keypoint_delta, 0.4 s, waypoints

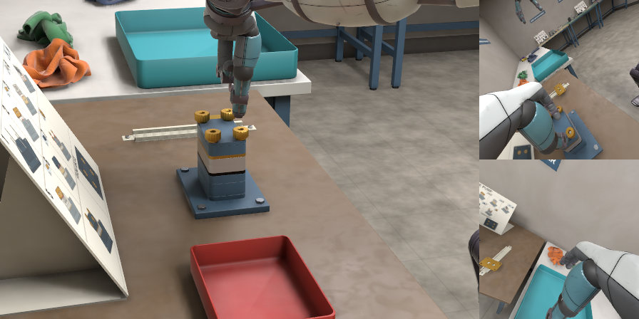R 57 140 1795, 0 100 0, -99 0 -13, 119, tips 21 -14 152, 30 130 154, 6 130 155. L 0 408 1157, -1 100 0, 12 0 -99, 18, tips 21 -31 153, 23 -85 155, 9 -55 93. Camera 585, 0 40 92, 100 -1 0

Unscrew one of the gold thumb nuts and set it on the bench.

R500500500 L502516499483499497519499503t500500500i500500500m500500500
